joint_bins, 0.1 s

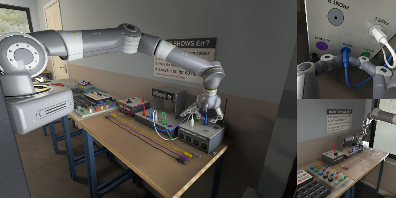R joints 23 77 -57 66 -76 -76 36, 587 -536 965, 31 0 -95, 19 98 6, 6, tips 0 -17 157, 30 126 156, 0 12 160, -30 117 164. Torso joints 916. Base. Camera -263 -507 1323, 90 32 -29, 34 -94 1

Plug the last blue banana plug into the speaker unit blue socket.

129 130 129 126 128 129 128 0 128 128 128 128 128 128 128 128 128 128 128 128 128 128 128 128
